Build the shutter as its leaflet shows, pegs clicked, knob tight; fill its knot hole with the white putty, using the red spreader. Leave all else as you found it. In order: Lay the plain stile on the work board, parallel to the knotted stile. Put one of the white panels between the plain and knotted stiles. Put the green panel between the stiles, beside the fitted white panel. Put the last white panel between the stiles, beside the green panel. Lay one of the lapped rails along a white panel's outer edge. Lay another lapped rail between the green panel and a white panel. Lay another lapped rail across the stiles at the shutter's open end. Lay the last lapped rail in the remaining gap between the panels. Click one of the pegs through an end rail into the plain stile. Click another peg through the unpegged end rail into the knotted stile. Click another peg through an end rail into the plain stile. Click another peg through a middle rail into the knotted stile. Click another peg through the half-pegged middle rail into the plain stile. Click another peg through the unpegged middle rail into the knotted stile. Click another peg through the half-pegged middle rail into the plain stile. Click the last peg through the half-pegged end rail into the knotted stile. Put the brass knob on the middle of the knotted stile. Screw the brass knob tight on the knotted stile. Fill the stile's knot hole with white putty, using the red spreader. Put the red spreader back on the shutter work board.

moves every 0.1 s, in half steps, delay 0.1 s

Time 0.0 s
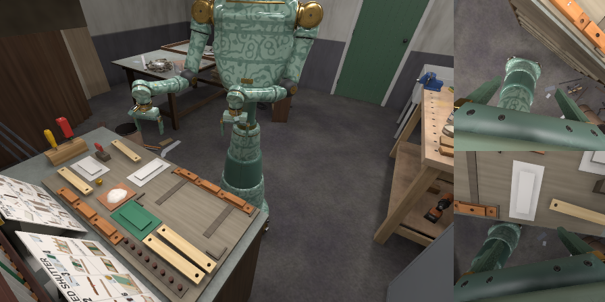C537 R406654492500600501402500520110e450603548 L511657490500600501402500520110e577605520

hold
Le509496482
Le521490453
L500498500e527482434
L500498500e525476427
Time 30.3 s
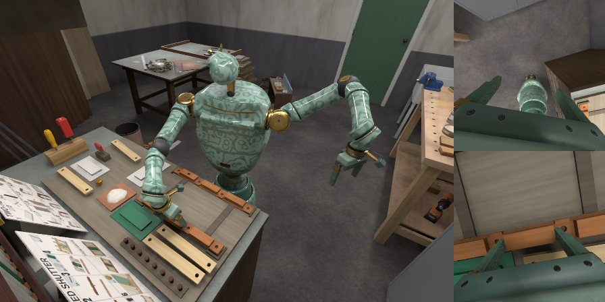C537 R450696392517596522583498445098e427649451 L616655410499600500410499457110e629587481

R500508500503500501500
R500508500503500501500
hold
hold
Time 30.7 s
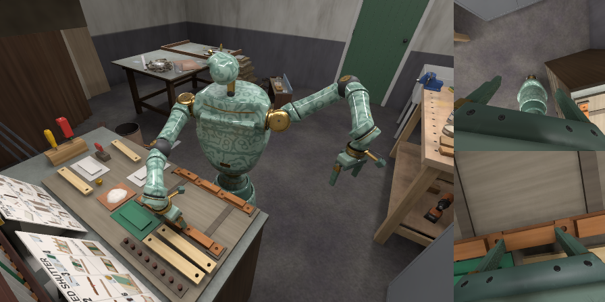C537 R450698392515596524583500445098e429649450 L616655410499600500410499457110e629587481

R499502503500500500512
hold
R500498500
R502484499
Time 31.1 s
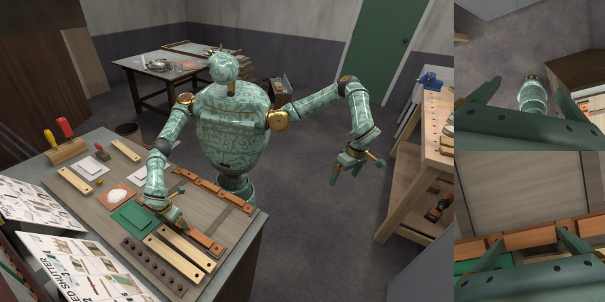C537 R450698392515596524583500445110e429649450 L616655410499600500410499457110e629587481

R499470504500502500500
R488454521498512501500
R475444540496526501500
R466458551496544501500
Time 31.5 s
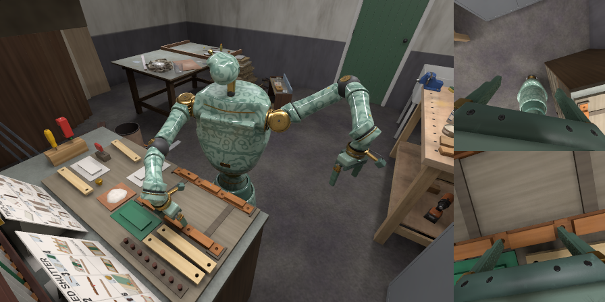C537 R448690395516596521580500439110e419648454 L617655410499600500410499457110e629587481

R465478555499560503493
R469492554499566503500
R470494550499566503494e426508558
R468496550499568504500e433506559
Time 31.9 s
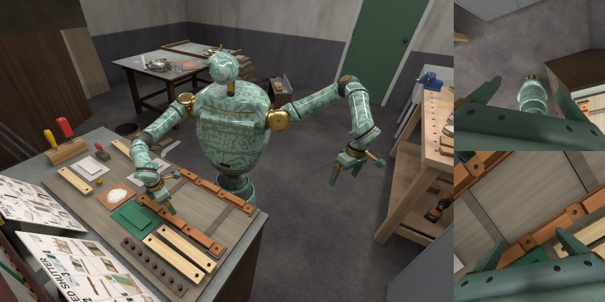C537 R442686405520597512551500414103e403648463 L616655410499600500410499457110e629587481

R468496550499568504494
R467498548501568504500
R465500549501568504495
R465498549502568506500
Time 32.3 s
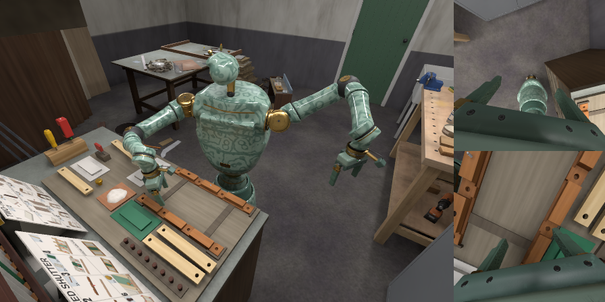C537 R435685416519598500502500400091e390648476 L616655410499600500410499457110e629587481

R466498551502566506494
R466500551504566505500
R466500551504568505494
R466500551504568505500
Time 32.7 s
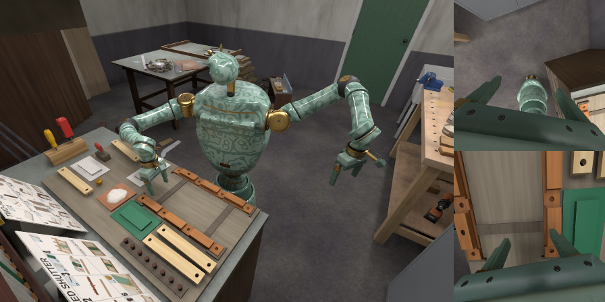C537 R428685426513599493452500412080e380644489 L616655410499600500410499457110e629587481

R466500551505566503495
R464500552507566502500
R464500552507566502500
R467500553507568502500
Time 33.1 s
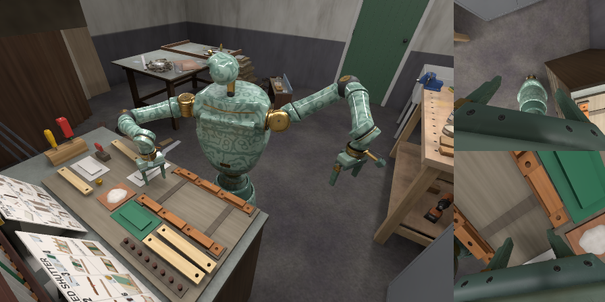C537 R419685439505600491412500453069e374638504 L616655410499600500410499457110e629587481

R467500553507568502500
R467500553507566502500
R467502555506566500500
R467504555506568498500
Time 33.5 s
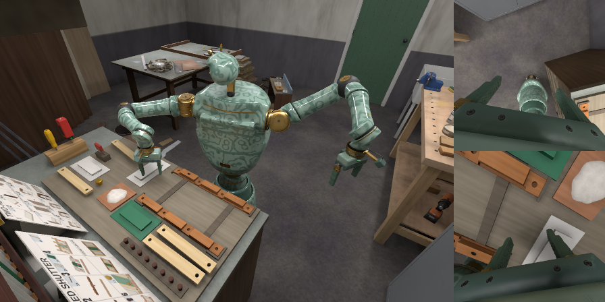C537 R412685451500600495400500503069e372635516 L616655410499600500410499457110e629587481

R467504555506564498500
R463506560506558498500
R461512563506548498500
R472516549504528499500
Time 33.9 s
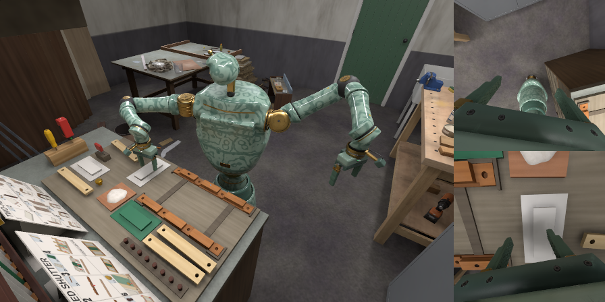C537 R405687462500600498410500544069e372633527 L616655410499600500410499457110e629587481

R484516528502510499500
R493510511
R497504503
hold
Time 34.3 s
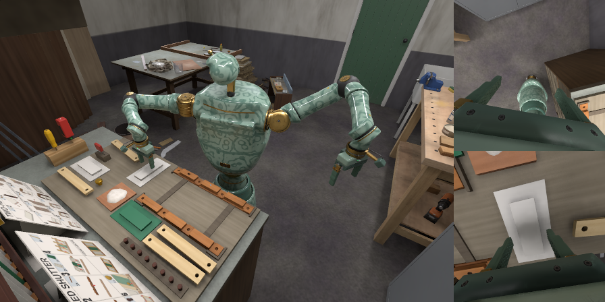C537 R401690469500600500417500555069e373632536 L616655410499600500410499457110e629587481

hold
R502504499
R502510499
R502520499500502500500
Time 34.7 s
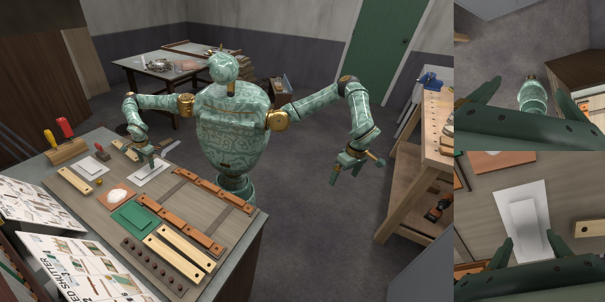C537 R401691469500600500416500555069e373632536 L616655410499600500410499457110e629587481

R502528499
R502530499
R503530501
R500522500
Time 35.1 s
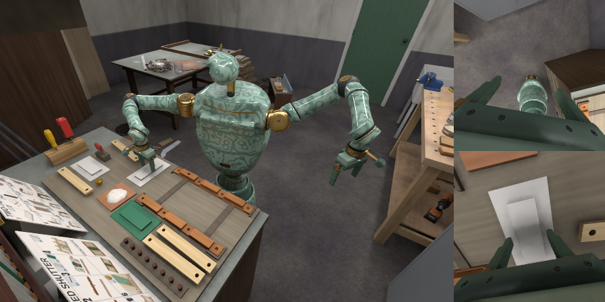C537 R401696469500600500417500556069e372634535 L616655410499600500410499457110e629587481

R500514500
hold
hold
R500500500500500500475
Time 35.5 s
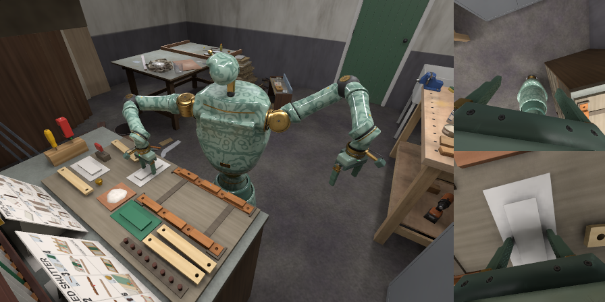C537 R401700469500600500417500556069e372634535 L616655410499600500410499457110e629587481

hold
hold
hold
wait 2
R501484502
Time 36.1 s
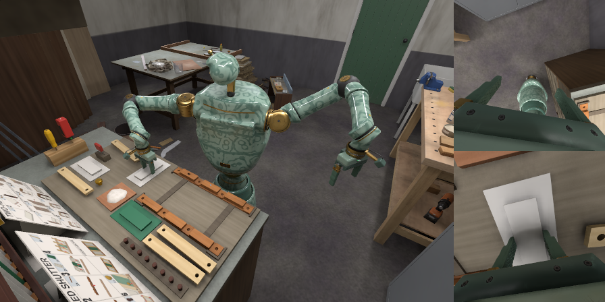C537 R401700469500600500417500556053e372634535 L616655410499600500410499457110e629587481

R504466499
R517452488
R539446471
R568456449498500501500
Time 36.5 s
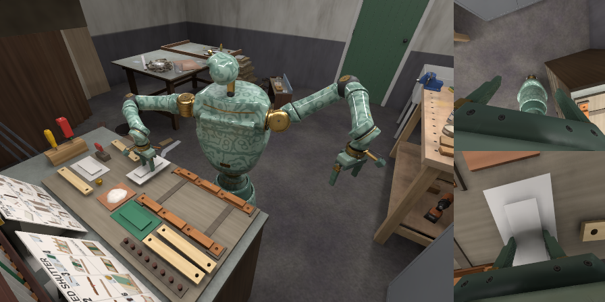C537 R403693468500600500417500556053e372634534 L616655410499600500410499457110e629587481

R591470431
R601482423498500501500
R601490423
R605494422498500501500
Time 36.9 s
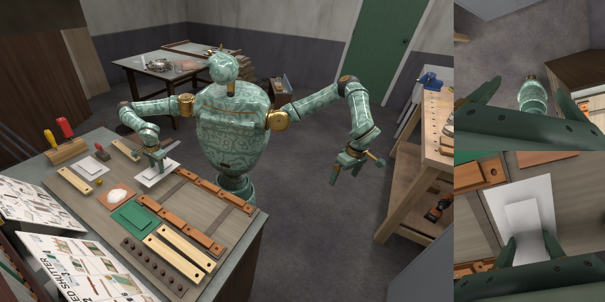C537 R423686452499600499417500556053e375635500 L616655410499600500410499457110e629587481

R603496423
R604496420496500501500
R603496423
R603496423496500499500e586500403
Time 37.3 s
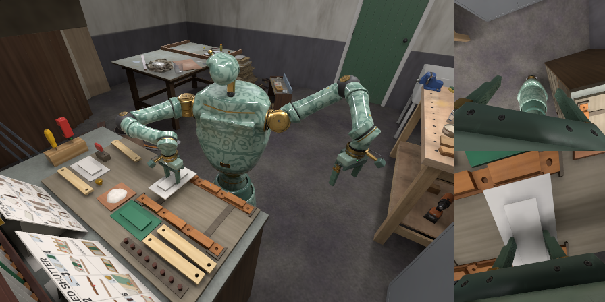C537 R443686436498600499417499556053e385633479 L616655410500600500410499457110e629587481

R601498423e592504414
R603498421496500499500e599502422
R603498421e606502432
R603498421e612504443
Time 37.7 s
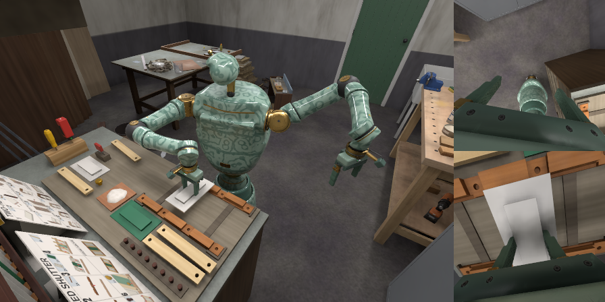C537 R466685419497600498417499556053e406633458 L616655410500600500410499457110e628587481

R601502421496500499500e617506452
R594508426e613510466
R578514437e604514477
R552520458
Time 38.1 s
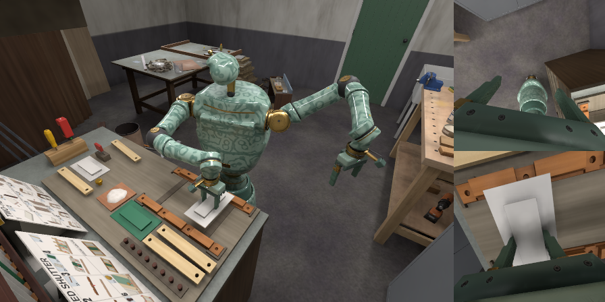C537 R490686400497600497417499556053e438634446 L617655410499600500410499457110e629587481

R523522480
R506514492
R497504497498500501500
hold
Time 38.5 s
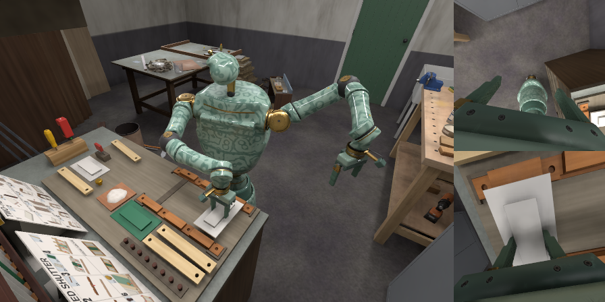C537 R496690396497600496417500556053e442637445 L616655410499600500410499457110e629587481

hold
hold
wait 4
R498500501
R498504501
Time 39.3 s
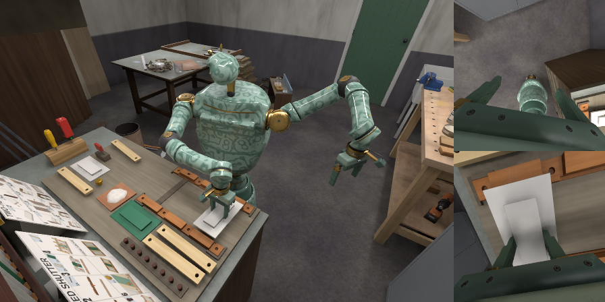C537 R495690396497600495417500556053e442637445 L616655410499600500410499457110e629587481

R500508500501500497500
R500510500
R500508500
R501508502
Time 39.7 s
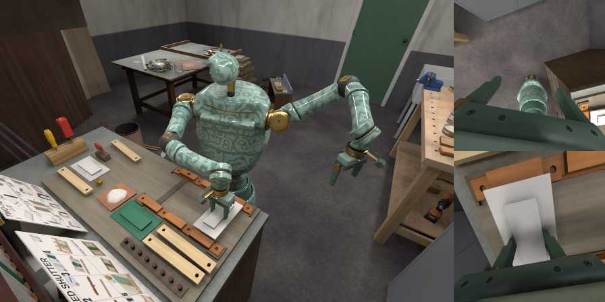C537 R495692396498600496417501556053e442638446 L616655410499600500410499457110e629587481

R501508504
R501508504
R501508502
R501508502504500499500
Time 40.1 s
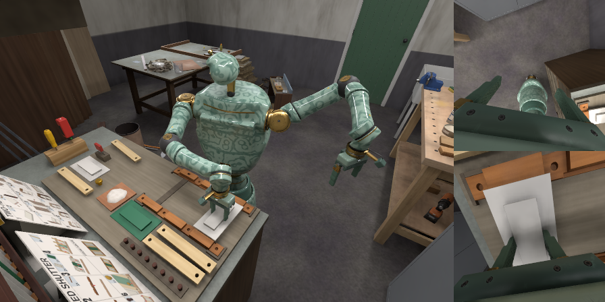C537 R496694396498600496417501556053e442639446 L616655410499600500410499457110e629587481

R499508503
R501508502503498497500
R500510500
R500510500502500499500
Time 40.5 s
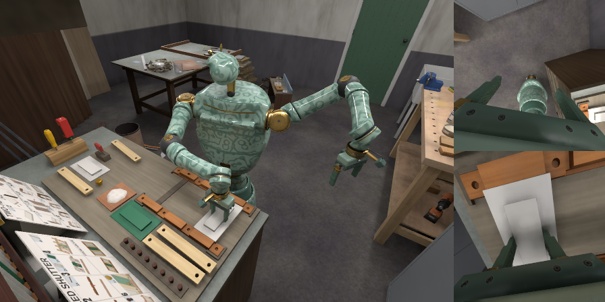C537 R496697396500600499417501555053e443641446 L616655410499600500410499457110e629587481

R498510501502500499500
R500508500501500497500
R500504500
hold
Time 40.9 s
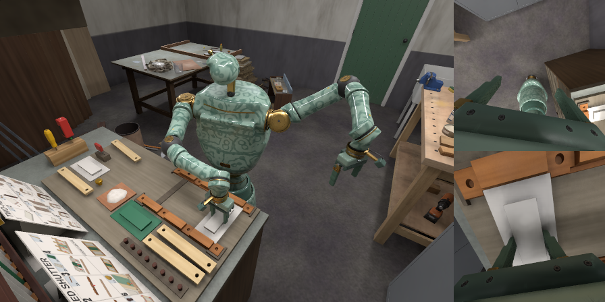C537 R496699396501600500417500556053e443642446 L617655410499600500410499457110e629587481

hold
R500498500500500500500
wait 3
R501500502500500500515
hold
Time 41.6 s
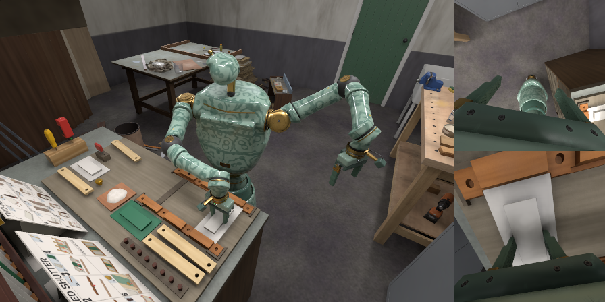C537 R496699396501600500417500556054e443642446 L616655410499600500410499457110e629587481

hold
hold
R498494501
R498482501
R488466502500496500500
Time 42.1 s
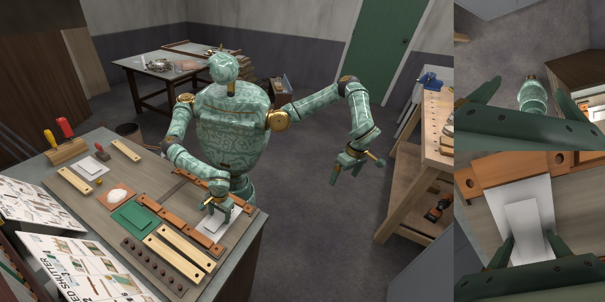C537 R495698396501600500417500556068e443642446 L616655410499600500410499457110e629587481

R463450502500488500500
R431448501500476500500
R401462500500454500500
R384480500500438500500
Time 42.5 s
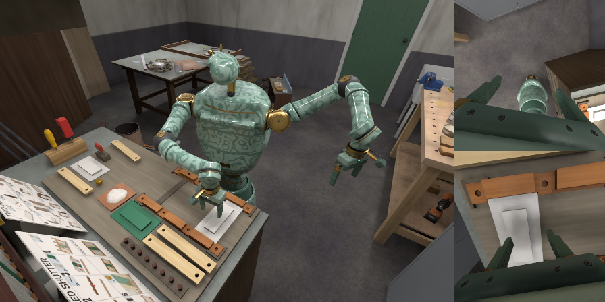C537 R481687396501600500407501538068e430637448 L617655410499600500410499457110e629587481

R380490499503432501500
R380496499503430501500
R378498500501428502500e433528534
R380500501501430502500
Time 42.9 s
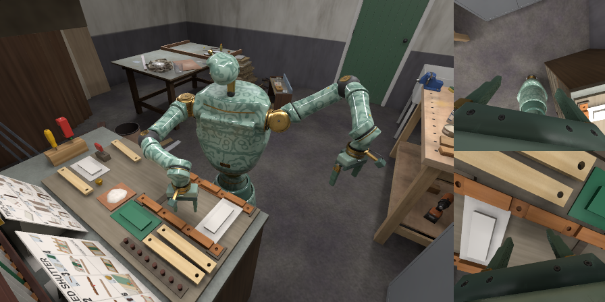C537 R455686396501600500401501485068e414642455 L617655410499600500410499457110e629587481

R382500500500432500500
R380500499500432500500
R380502499499430503500
R384504498499434503500
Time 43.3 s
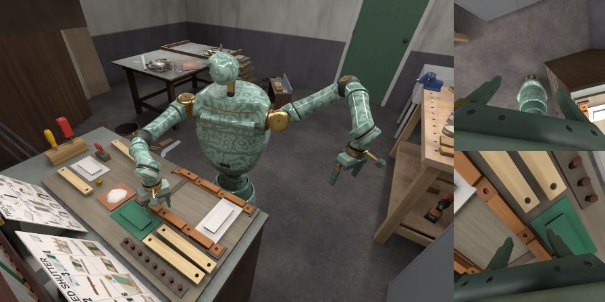C537 R428686396501600500422501437068e403646462 L616655410499600500410499457110e629587481

R391510500501446502500
R410514500501464502500e488520516
R441516500498482501500
R471516501500494500500
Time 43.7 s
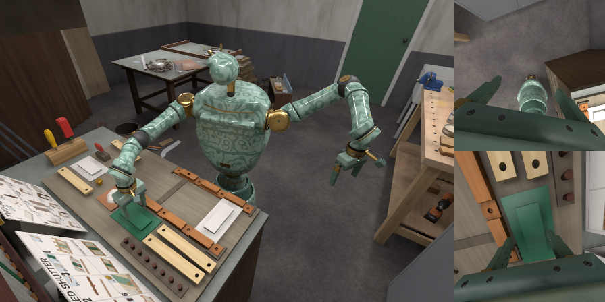C537 R409689396501600500444501417068e400650466 L616655410499600500410499457110e629587481

R489508499501498502500
hold
hold
hold
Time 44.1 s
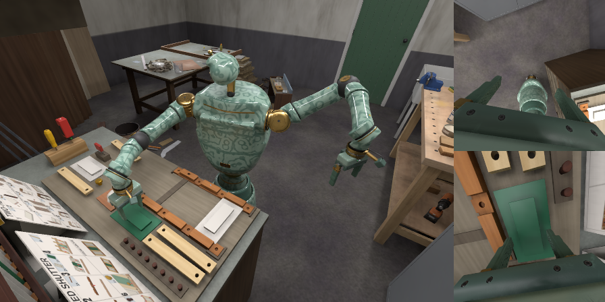C537 R407690396500600500445501417068e400650466 L616655410499600500410499457110e629587481

hold
hold
R504498501
hold
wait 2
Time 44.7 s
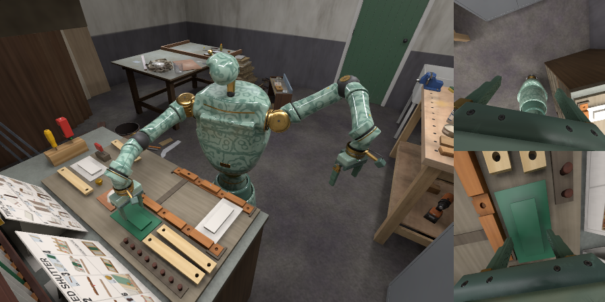C537 R408690396500600500445500417068e400650466 L616655410499600500410499457110e629587481

R501504502
R501512502
R498522501
R498528501499502498500
R500532500
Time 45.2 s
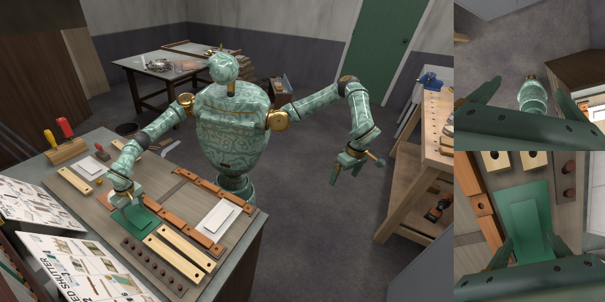C537 R407694396500600500444501417068e400653467 L616655410499600500410499457110e629587481

R500530500
R501522502
R499514503
hold
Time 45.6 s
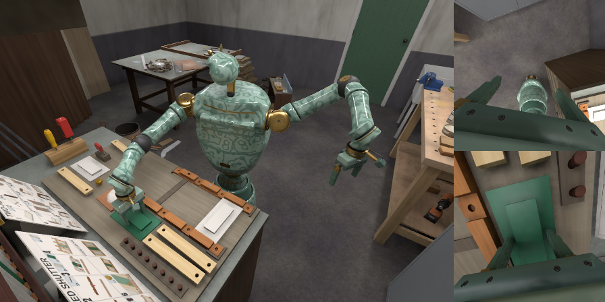C537 R408699396501600500444501417068e401655467 L616655410499600500410499457110e629587481

R500500500
hold
R500500500500500500475
hold
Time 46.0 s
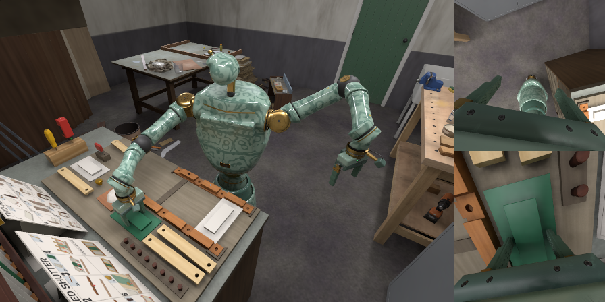C537 R407700396501600500444501417066e401656467 L616655410499600500410499457110e629587481

R501498502
hold
hold
hold
R500484500
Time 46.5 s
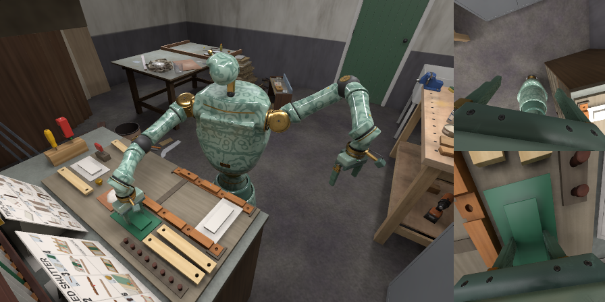C537 R408700396501600500444501417053e401656467 L616655410499600500410499457110e629587481

R503470501
R514452506500508500500
R532442513500518500500
R552448519500536500500
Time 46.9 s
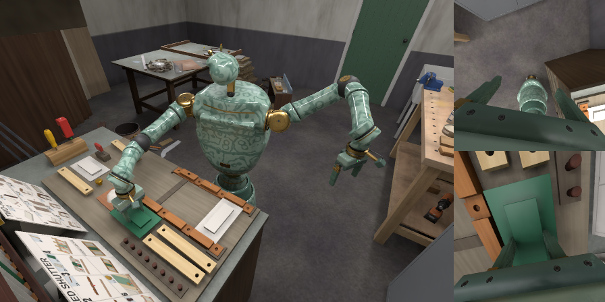C537 R410693397501600500440501420053e399651467 L616655410499600500410499457110e629587481

R569462526499556498500
R579474529499566496500
R579478529499568496500
R578482527499566498500
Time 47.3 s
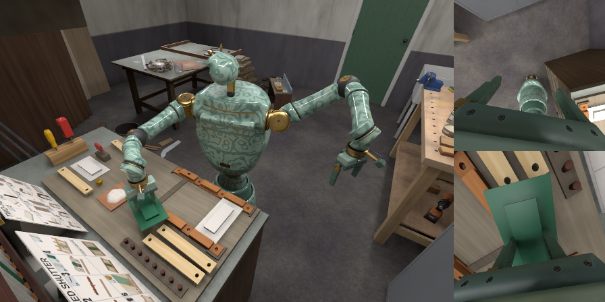C537 R423686401501600498416500446053e397647468 L616655410499600500410499457110e629587481

R580486527499566498500
R581486529497566499500e510476486
R581488529497566499500
R579490529497566499500
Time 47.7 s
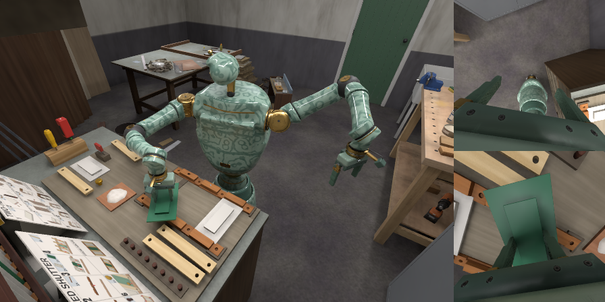C537 R442682407500600496400500500053e398639465 L616655410499600500410499457110e629587481

R579490529497564499500
R583494530497562499500
R581502529500554500500
R562522522500536500500e534500476
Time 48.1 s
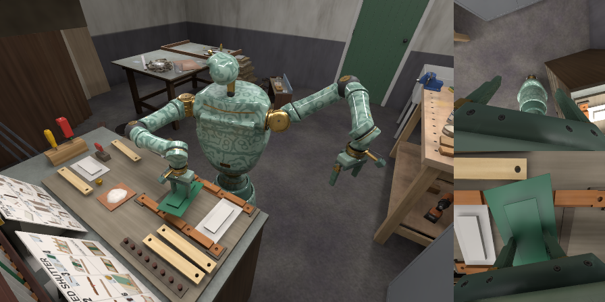C537 R460681413498600495411500546053e405631459 L616655410499600500410499457110e629587481

R535538512499516498500
R514540506
R503532503
R501516502
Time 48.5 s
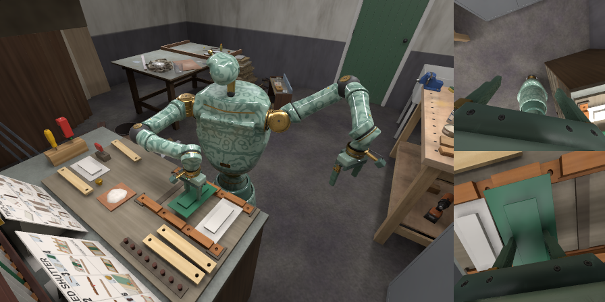C537 R467689415497600495417500556053e408636457 L616655410499600500410499457110e629587481

hold
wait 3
R498498501
hold
hold
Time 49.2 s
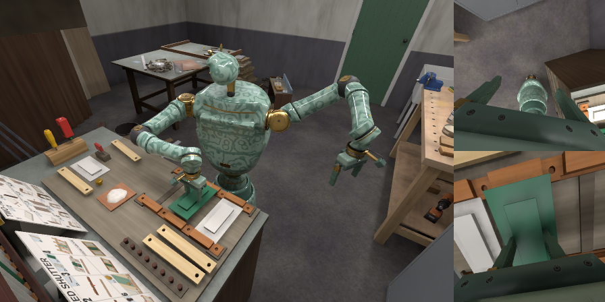C537 R467690416498600495417501556053e407637458 L616655410499600500410499457110e629587481

hold
R501500502
R500504500499500503500
R500508500
R500508500498498501500
R500508500
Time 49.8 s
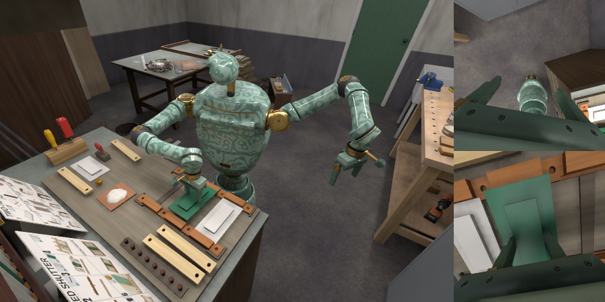C537 R467691415496600495417500556053e408637457 L616655410499600500410499457110e629587481

R501508502
R501508504
R501508504
R501508502
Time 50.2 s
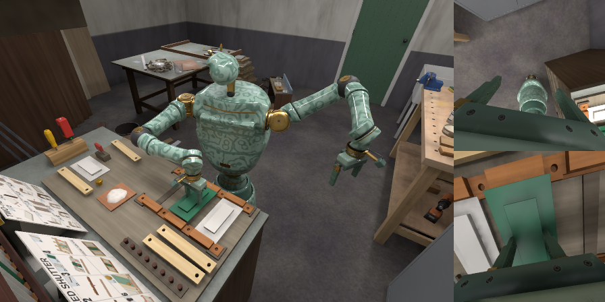C537 R467694416497600494417500555053e408639458 L616655410499600500410499457110e629587481

R501508502502500499500
R501508502503500497500
R501508502503500497500
R500508500
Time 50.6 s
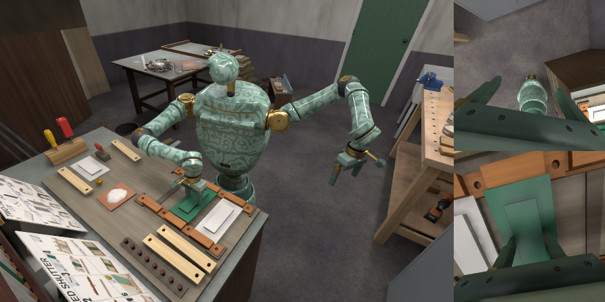C537 R467696416498600496417501555053e408641458 L616655410499600500410499457110e629587481

R500508500502500499500
R500508500502500499500
R498508501
R500506500502500499500
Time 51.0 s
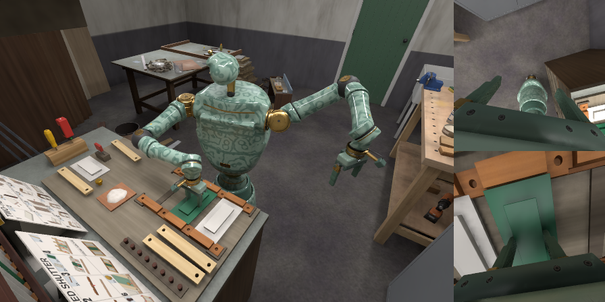C537 R467698416499600497417500555053e408642458 L616655410499600500410499457110e629587481

R500506500502500499500
hold
hold
R500498500
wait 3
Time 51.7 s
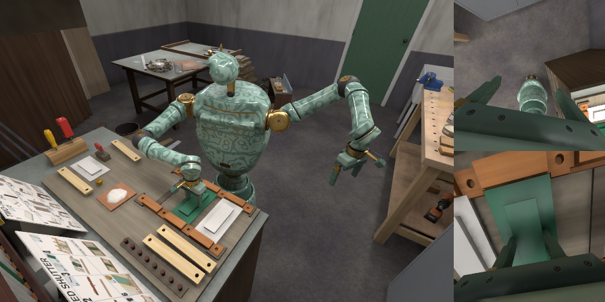C537 R467699416499600499417500556053e408643458 L616655410499600500410499457110e629587481

R501500502500500500515
hold
hold
hold
R500494500
